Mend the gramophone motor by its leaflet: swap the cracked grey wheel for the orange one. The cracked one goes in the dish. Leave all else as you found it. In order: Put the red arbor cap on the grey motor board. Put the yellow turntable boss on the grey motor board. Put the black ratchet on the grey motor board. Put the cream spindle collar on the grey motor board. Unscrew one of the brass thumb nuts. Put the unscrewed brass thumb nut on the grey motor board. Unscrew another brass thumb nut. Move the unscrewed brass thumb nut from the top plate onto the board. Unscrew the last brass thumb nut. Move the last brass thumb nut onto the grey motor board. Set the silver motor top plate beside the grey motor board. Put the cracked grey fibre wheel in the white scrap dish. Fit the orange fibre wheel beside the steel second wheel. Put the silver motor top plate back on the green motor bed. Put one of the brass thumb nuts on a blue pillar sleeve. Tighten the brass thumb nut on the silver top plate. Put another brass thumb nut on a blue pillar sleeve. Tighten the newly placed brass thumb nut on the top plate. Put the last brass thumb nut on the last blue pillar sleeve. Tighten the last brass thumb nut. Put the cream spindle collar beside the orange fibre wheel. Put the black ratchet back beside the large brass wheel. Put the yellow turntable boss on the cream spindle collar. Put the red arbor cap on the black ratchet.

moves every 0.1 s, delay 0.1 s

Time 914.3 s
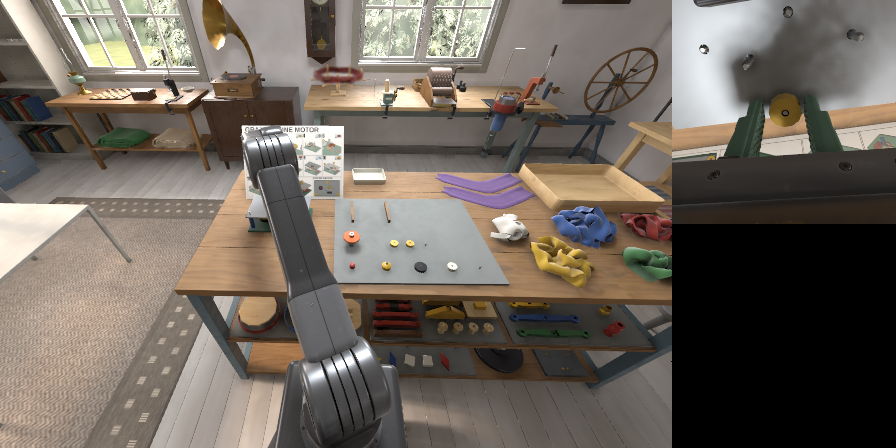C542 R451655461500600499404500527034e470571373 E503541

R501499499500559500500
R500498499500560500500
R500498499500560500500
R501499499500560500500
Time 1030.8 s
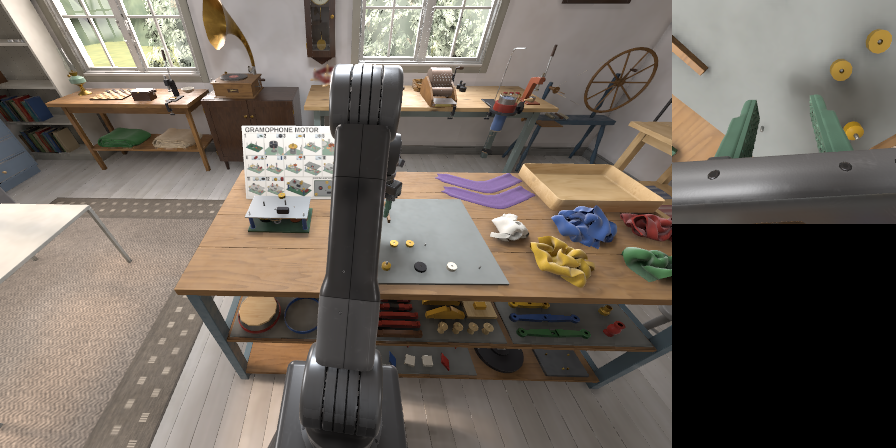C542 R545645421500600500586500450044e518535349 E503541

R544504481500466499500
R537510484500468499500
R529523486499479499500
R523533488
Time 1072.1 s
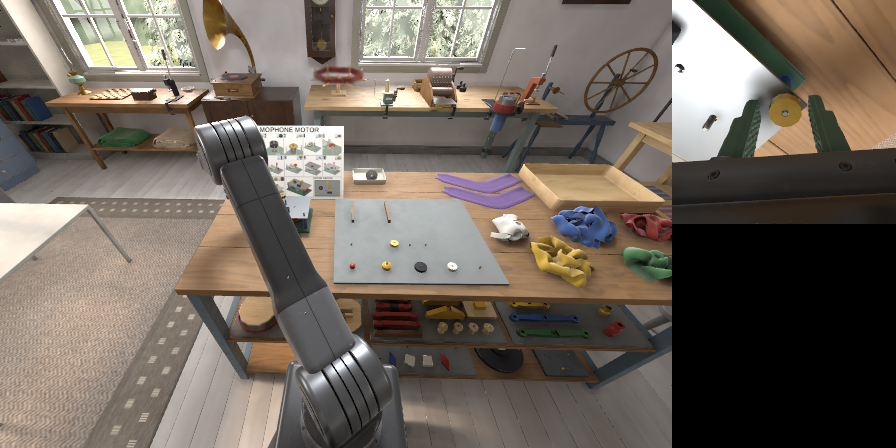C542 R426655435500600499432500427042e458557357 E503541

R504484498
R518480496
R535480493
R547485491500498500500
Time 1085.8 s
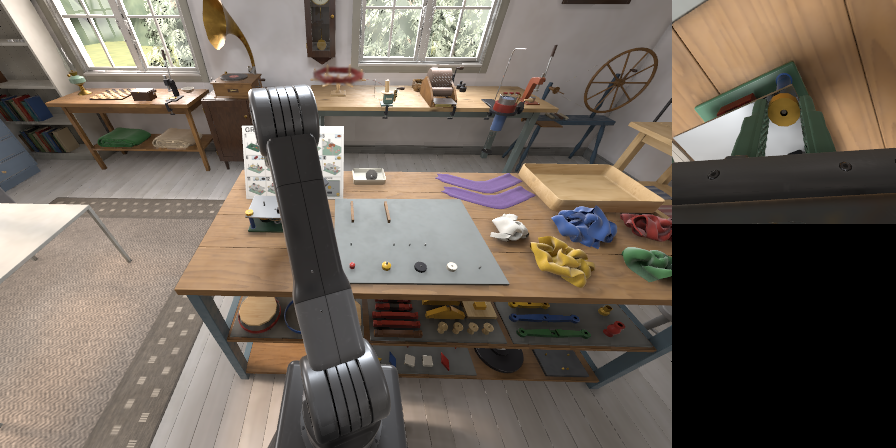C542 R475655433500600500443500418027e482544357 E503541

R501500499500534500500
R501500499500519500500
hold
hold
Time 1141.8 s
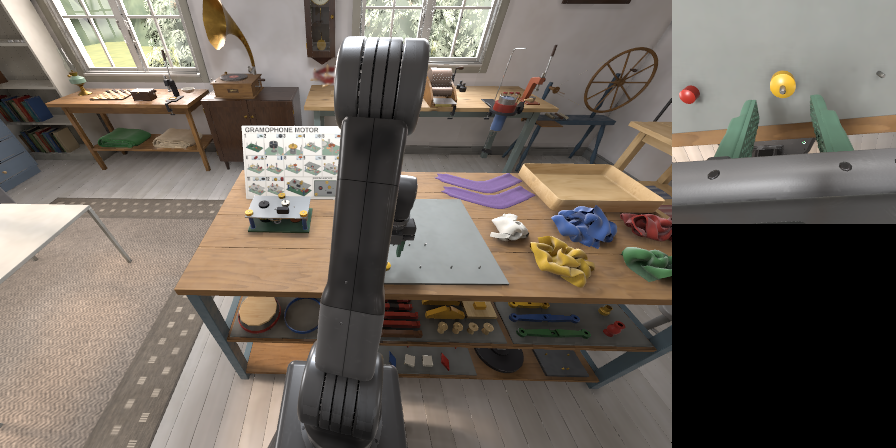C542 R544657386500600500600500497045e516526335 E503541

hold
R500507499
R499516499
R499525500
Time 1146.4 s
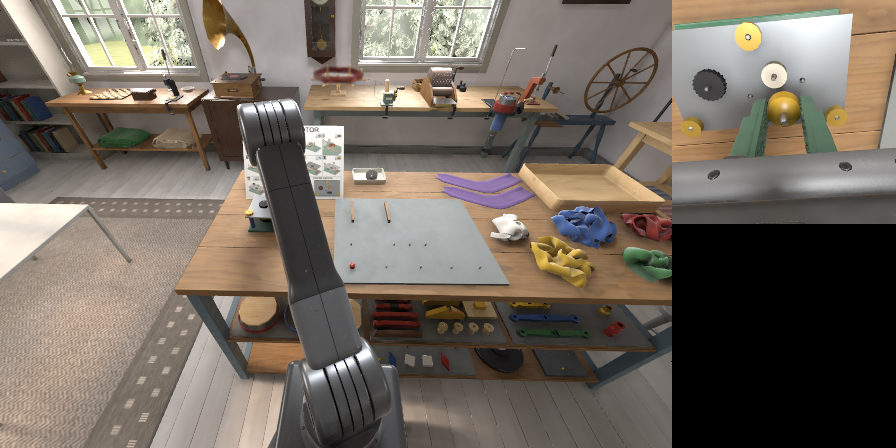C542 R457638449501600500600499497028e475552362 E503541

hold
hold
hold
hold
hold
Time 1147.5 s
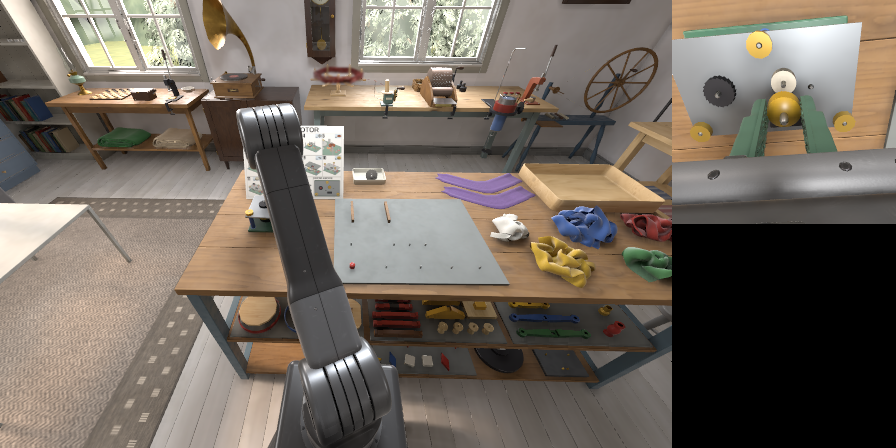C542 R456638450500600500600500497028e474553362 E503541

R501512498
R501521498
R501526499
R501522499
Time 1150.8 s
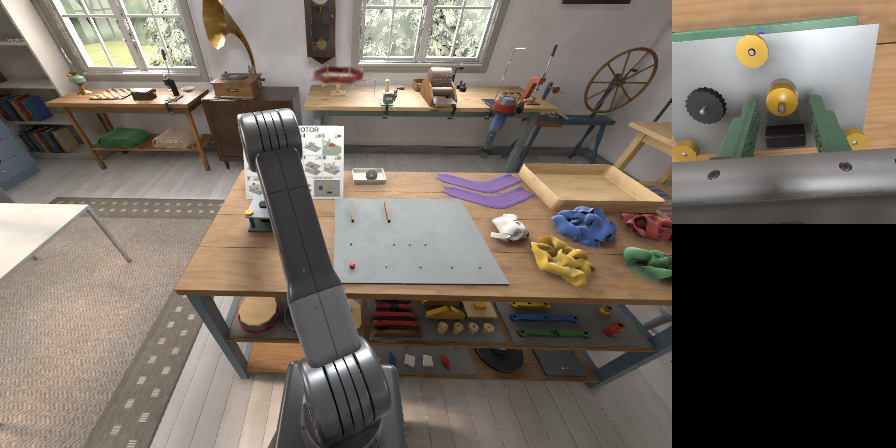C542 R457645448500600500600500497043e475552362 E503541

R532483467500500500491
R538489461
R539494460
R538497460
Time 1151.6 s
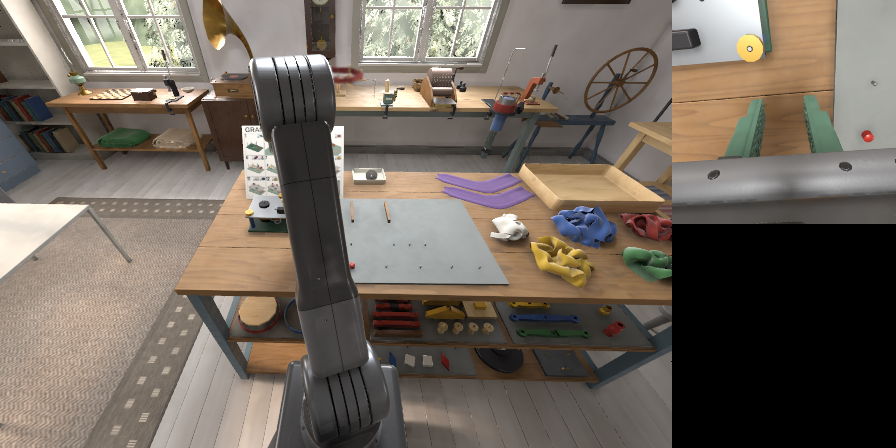C542 R486639418500600500600500497034e492529339 E503541

R538501460
R538504460
R537508460
R535516462
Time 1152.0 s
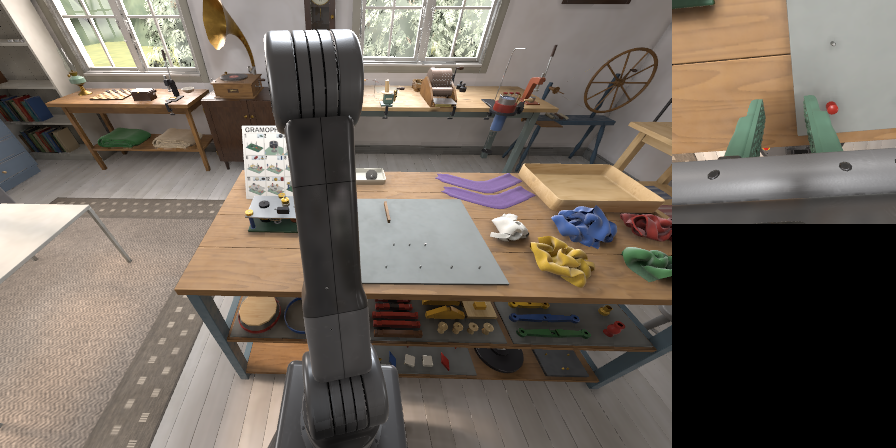C542 R503640401500600500600500497034e499523328 E503541

R532524466
R526533473
R518537481
R509531490
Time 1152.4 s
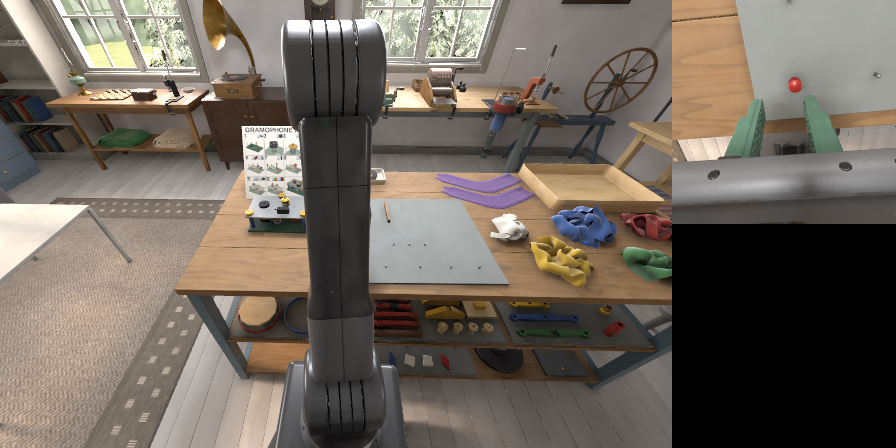C542 R515652389500600500600500497034e503524331 E503541

R503520496
R501510498
hold
hold
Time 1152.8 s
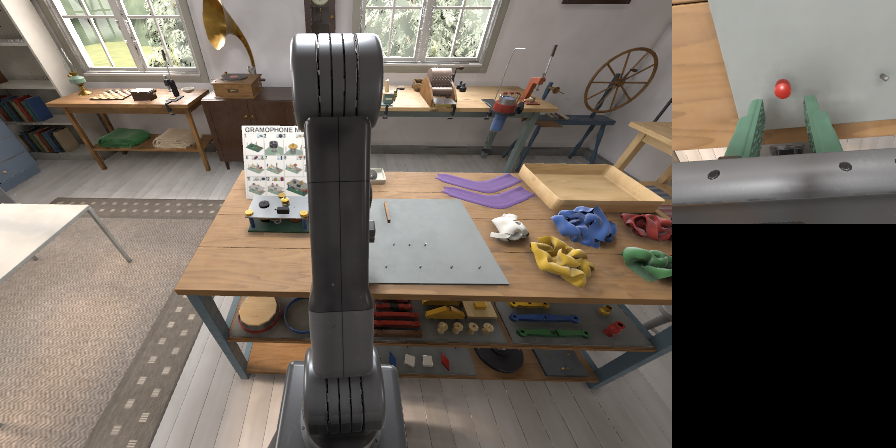C542 R517660387500600500600500497034e503526335 E503541

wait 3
R499499500
hold
hold
R500500499
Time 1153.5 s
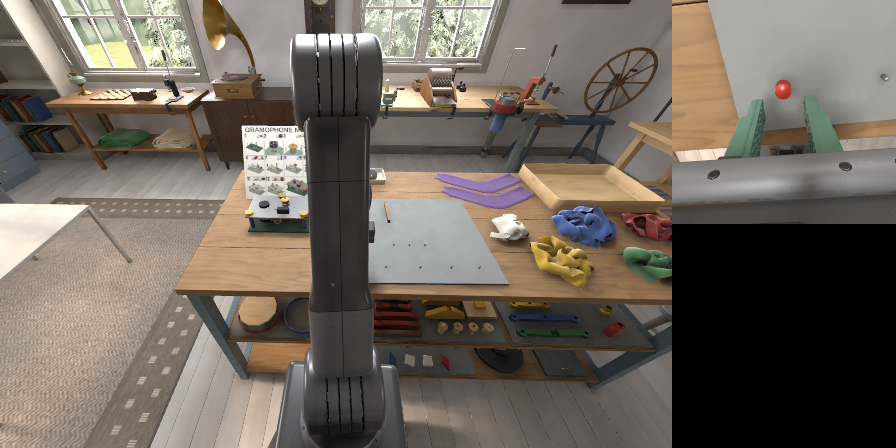C542 R516660387500600500600500497034e503526335 E503541

hold
R500501499
R500505499
R500511499
R500519499
R500524499
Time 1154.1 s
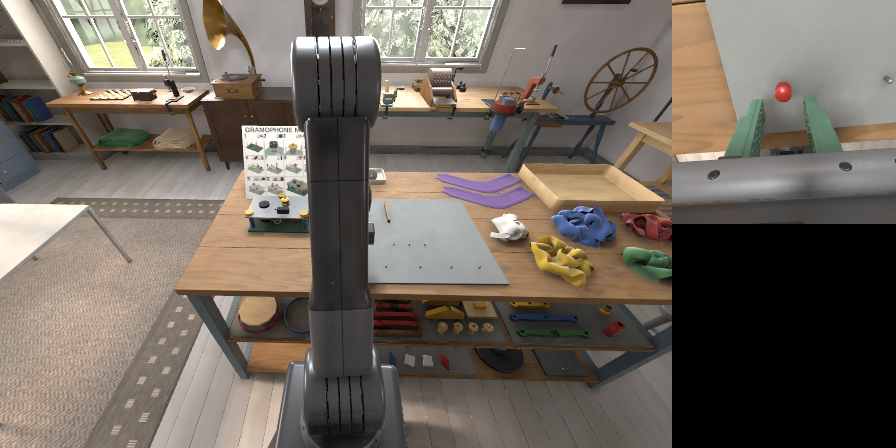C542 R516663387500600500600500497034e503528339 E503541

R500521499
R500514499
R500506499
hold
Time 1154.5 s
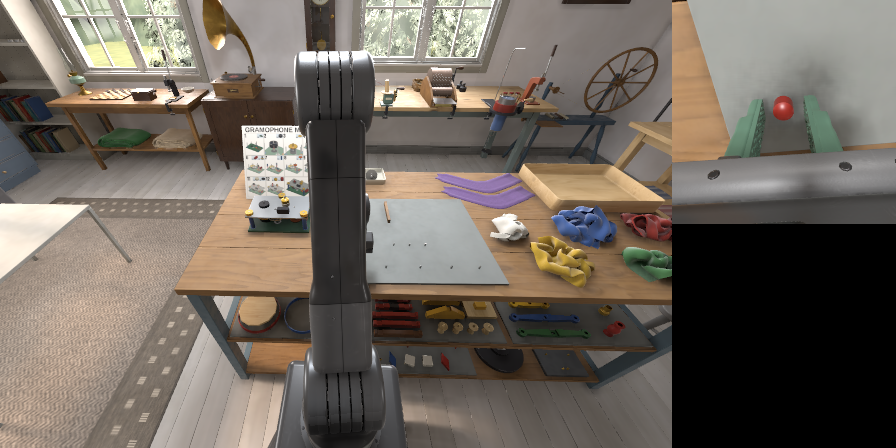C542 R516671387500600500600500497034e502531345 E503541

hold
R500499499500500500466
hold
hold
hold
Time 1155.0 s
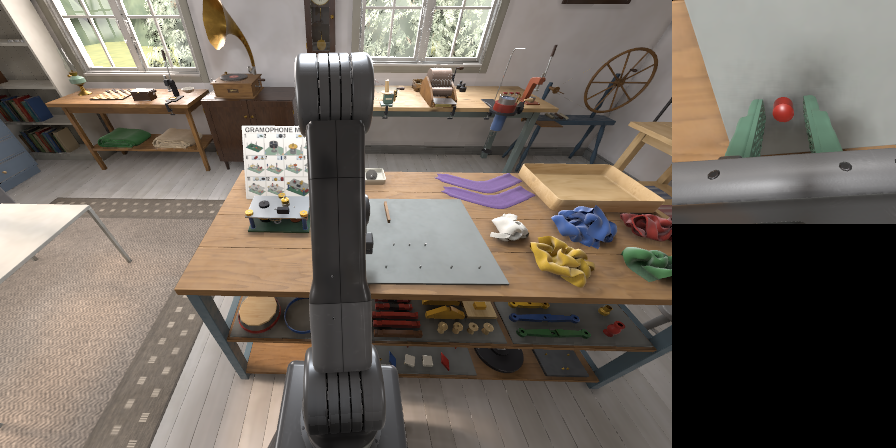C542 R516671387500600500600500497017e502531345 E503541

hold
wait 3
R500493499
R500486500
R498477501
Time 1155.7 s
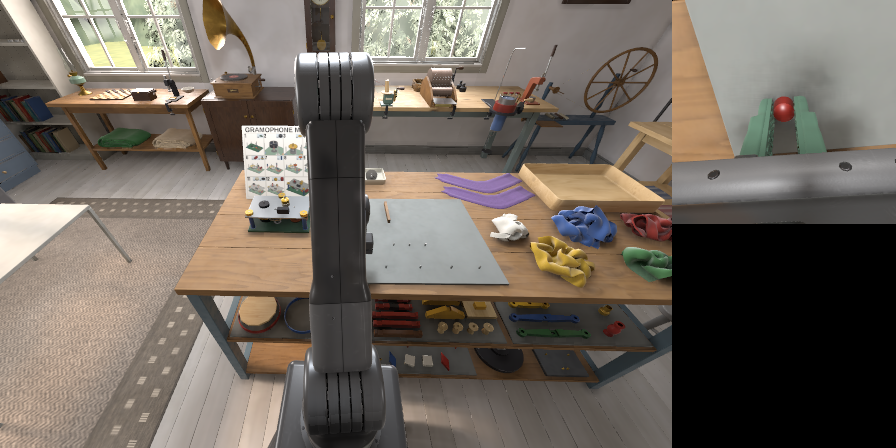C542 R516669387500600500600500497017e502530342 E503541

R495471503
R486466509
R476465517
R467469524
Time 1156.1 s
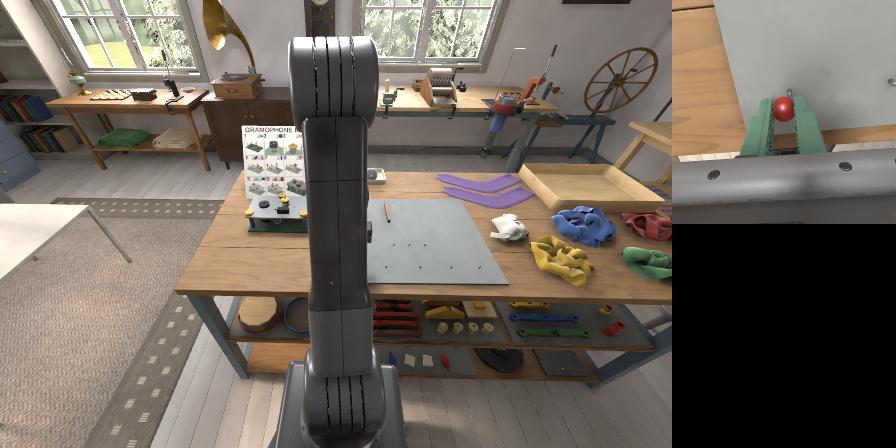C542 R512657390500600500600500497017e500525333 E503541

R462476528
R460483530
R459487531
R459489531
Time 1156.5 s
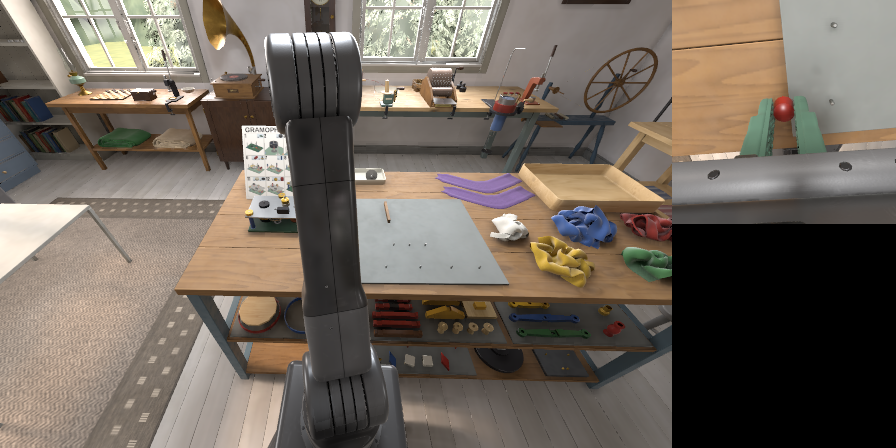C542 R496647402501600500600499497017e494527335 E503541

R458491531
R458493531
R458495531
R459496531
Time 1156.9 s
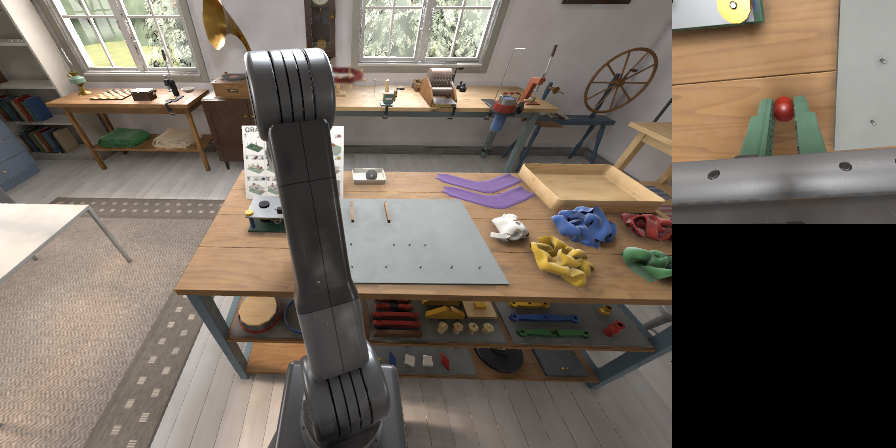C542 R478644416501600499600499497017e485532342 E503541

R458496531
R458497532
R458498532
R459499531
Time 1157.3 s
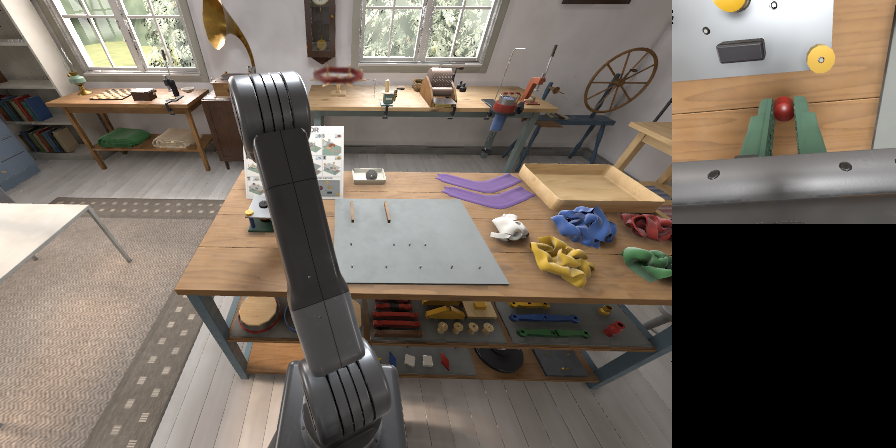C542 R460643430501600499600499497017e476542352 E503541

R459499531
R461499530
R464499527
R474499520
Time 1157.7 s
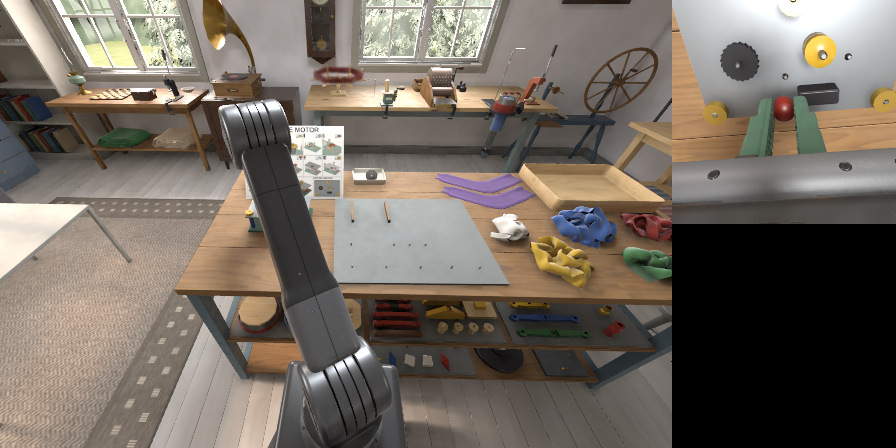C542 R443643443501600499600499497017e466555361 E503541

R484499512
R493499505
hold
hold
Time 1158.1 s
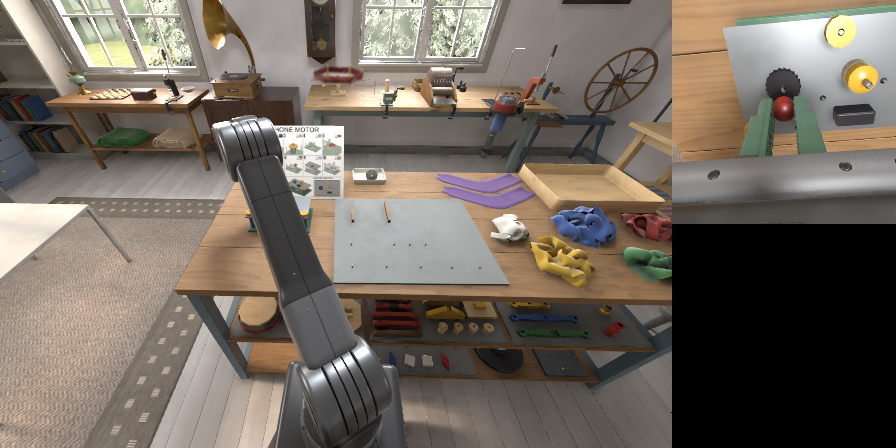C542 R436643448500600500600500497017e464560363 E503541

hold
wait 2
R502498499
hold
hold
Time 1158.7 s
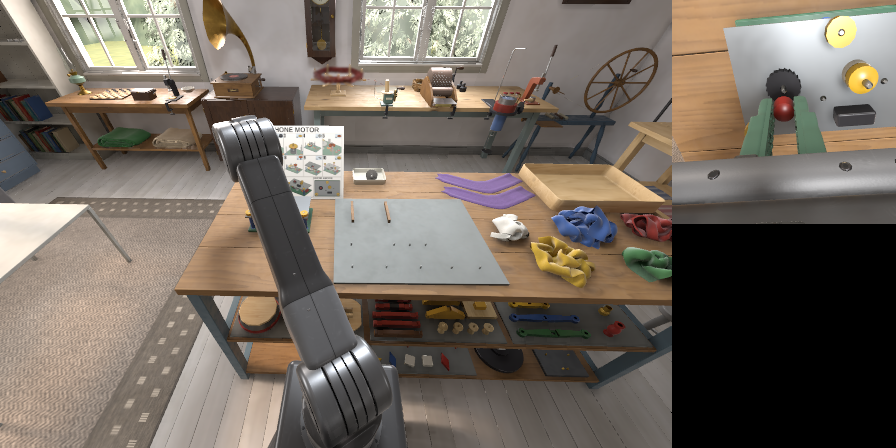C542 R436643448500600500600500497017e464559363 E503541

hold
R501507499
R501514498
R501519498
R501517499
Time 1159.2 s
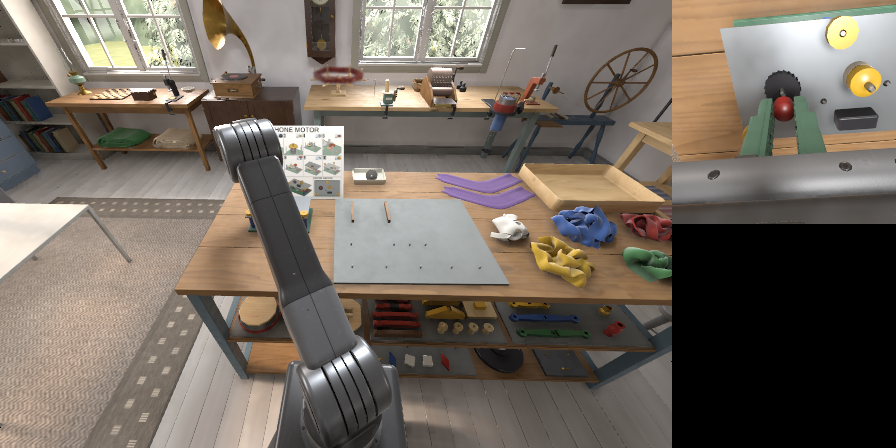C542 R436647448500600500600500497017e463561364 E503541

R501514499
R501510499
R501509499
R501511499
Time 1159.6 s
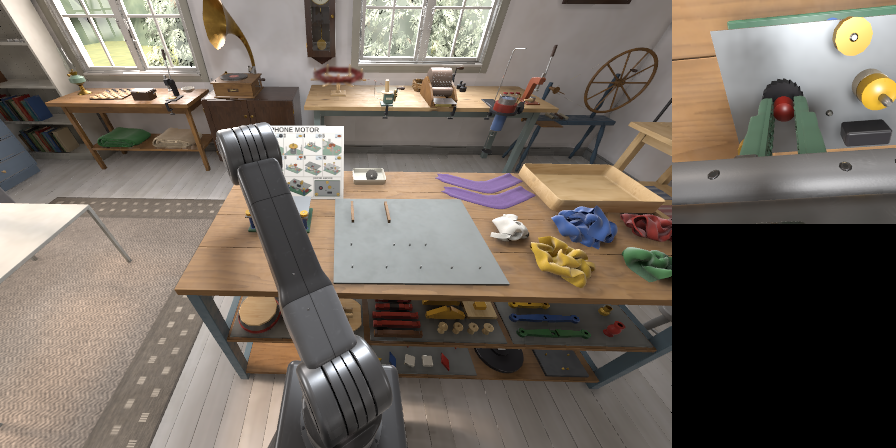C542 R436653448500600500600500497017e463563365 E503541

R501508499
hold
hold
R502505499
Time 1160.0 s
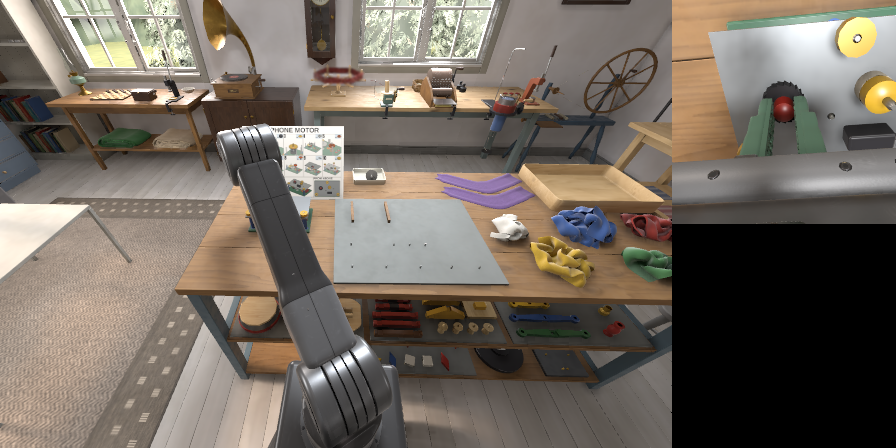C542 R436653449500600500600500497017e463563366 E503541

R502503499
R502500499
R502498499
R502497499
hold
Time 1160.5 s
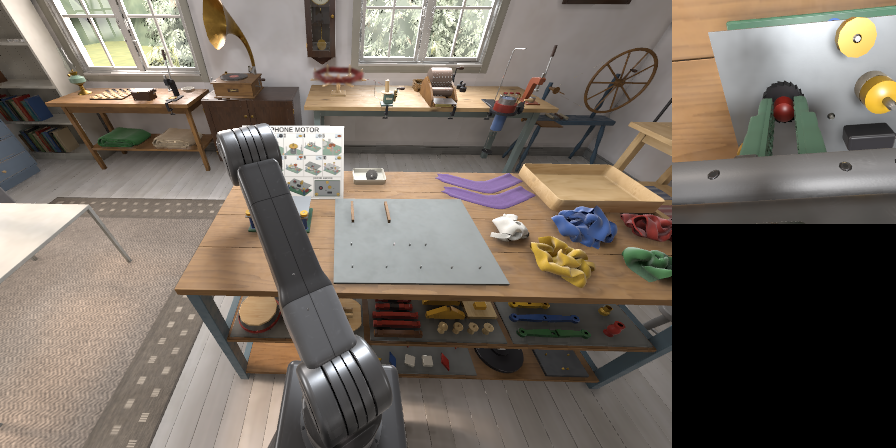C542 R436653448500600500600500497017e463563365 E503541

hold
R502498499
R501499499500500500515
hold
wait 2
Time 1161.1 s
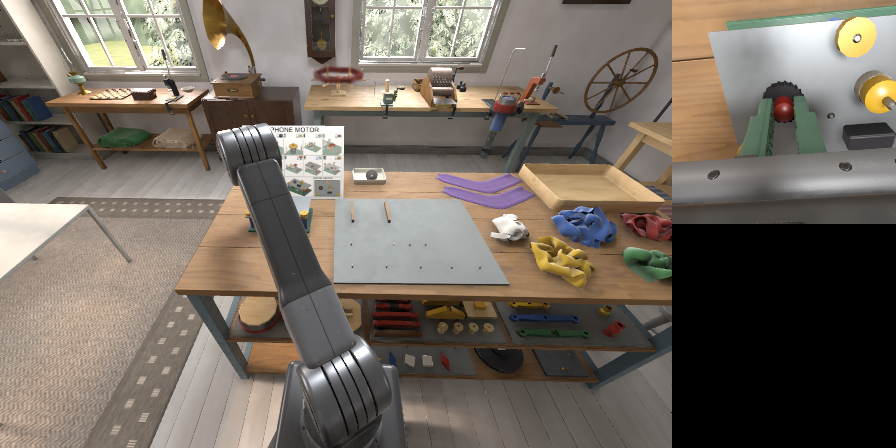C542 R436653448501600500600499497029e463563365 E503541

R501498499
R501493499
R501486499
R501476499
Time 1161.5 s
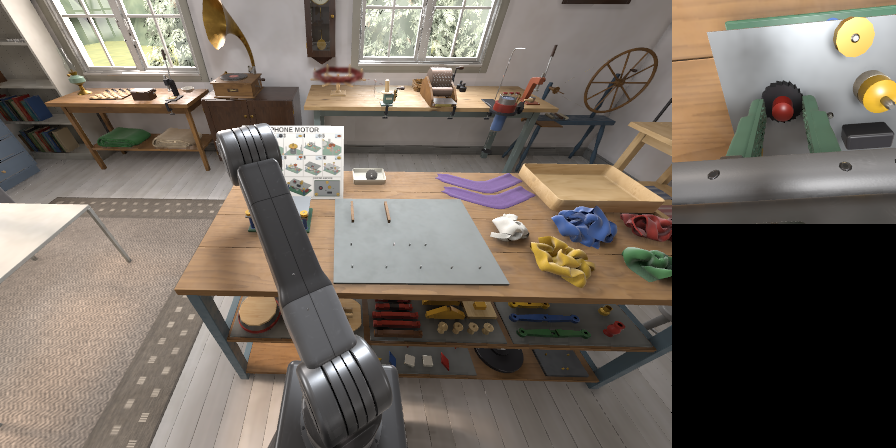C542 R436652448500600500600500497032e463562364 E503541

R501467498
R502459496
R504454492
R507454486
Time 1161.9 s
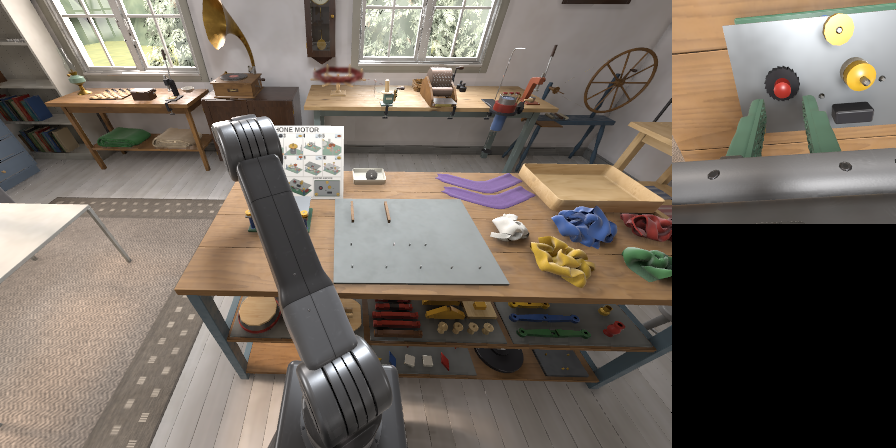C542 R437637447500600500600500497032e465556360 E503541

R509458480500500500540
R512469473500500500540
R513481469500500500540
R512492474500500500540
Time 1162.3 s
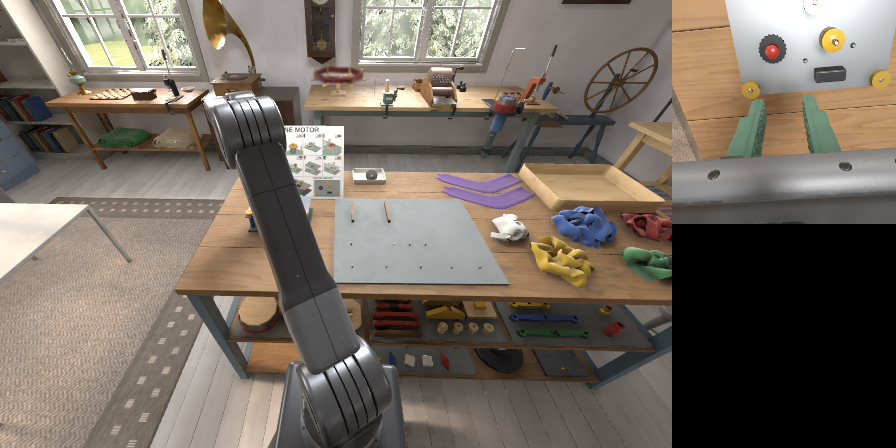C542 R441622438500600500600500497032e470543350 E503541

R508497483500500500540
R504499492499500500531
hold
R501499499500500500500
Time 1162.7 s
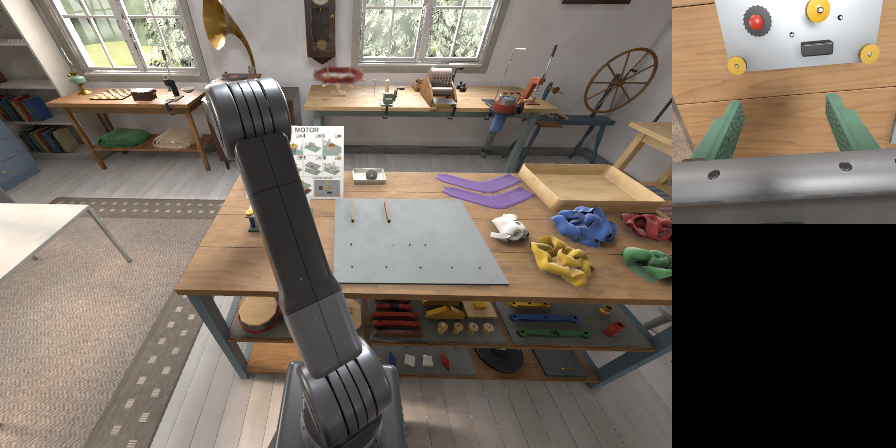C542 R443621432500600500600500497072e472540347 E503541

hold
R501499498
hold
hold
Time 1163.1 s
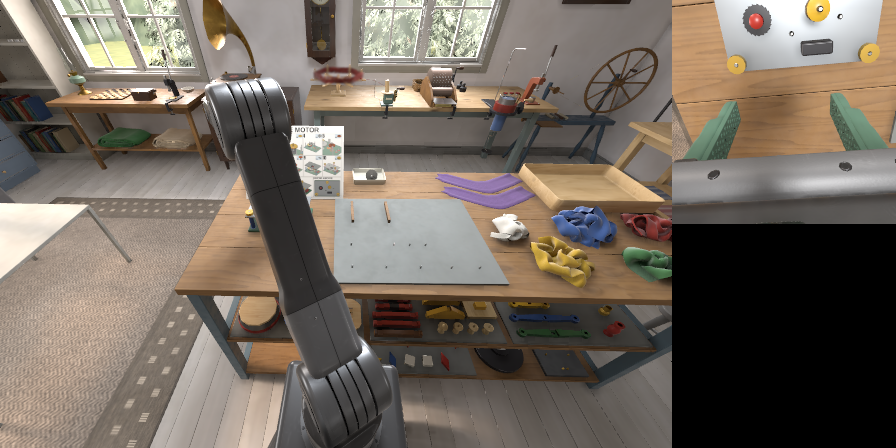C542 R443621432500600500600500497080e472540347 E503541

hold
hold
hold
hold
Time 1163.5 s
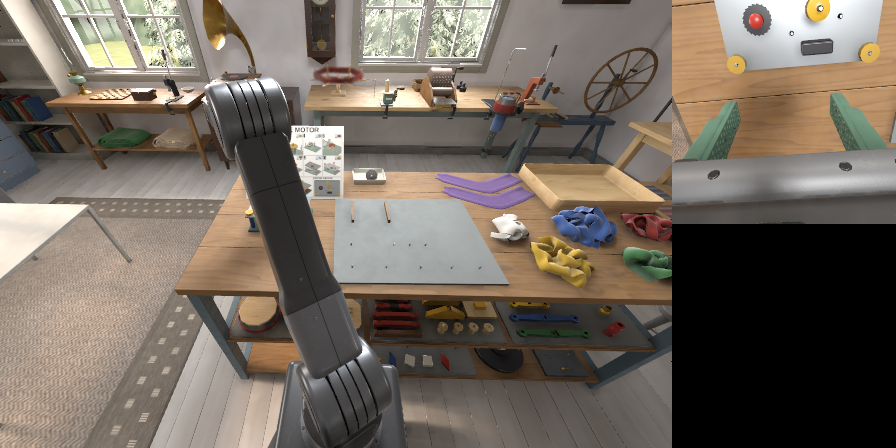C542 R443621432500600500600500497080e472540347 E503541

hold
hold
hold
hold
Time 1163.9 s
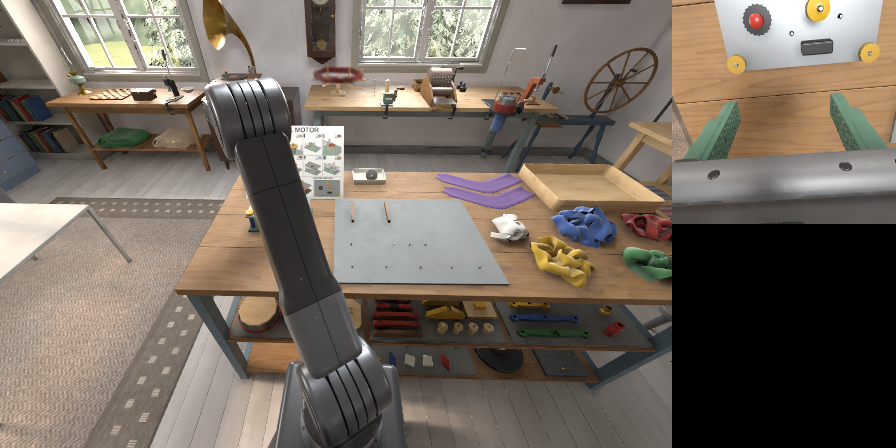C542 R443621432500600500600500497080e472540347 E503541

done
